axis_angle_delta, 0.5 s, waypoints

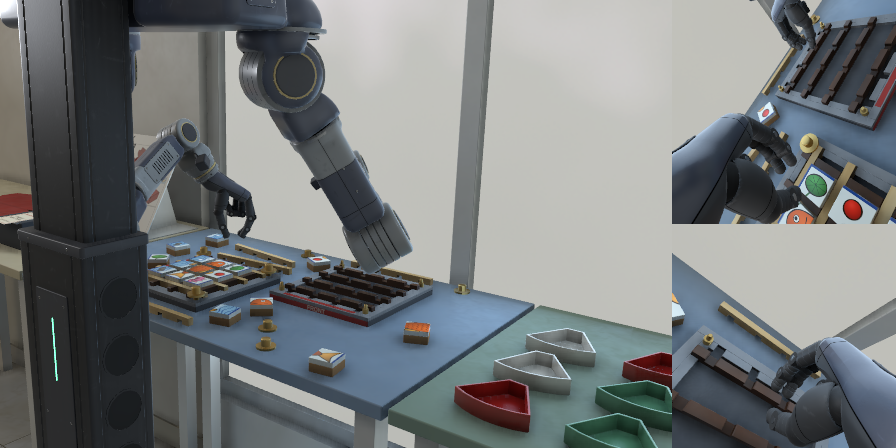R 535 -77 73, 0 1 -100, 100 -1 0, 18, tips 15 31 124, 24 63 125, 7 64 125, -10 40 63, -22 40 56. L 364 170 122, 0 0 -100, -87 50 0, 19, tips 14 -29 125, 24 -64 126, 7 -64 126, -10 -41 66, -21 -39 59. Base. Camera -691 -883 491, 78 58 -23, 60 -80 2

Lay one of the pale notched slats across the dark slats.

right position: 11.3 1.6 -1.0; rotation: -0.98 0.08 0.16 0.6; thumb: 0.0 0.0 0.0; index: 0.0 0.0 0.0; middle: 0.0 0.0 0.0; ring: 0.0 0.0 0.3; little: 0.0 0.0 0.2
left position: 0.0 0.0 0.0; gripper: 1.9; thumb: 0.0 0.0 0.0; index: 0.0 0.0 0.0; middle: 0.0 0.0 0.0; ring: 0.0 0.0 0.0; little: 0.0 0.0 -0.1
base: 0.0 0.0 0.0
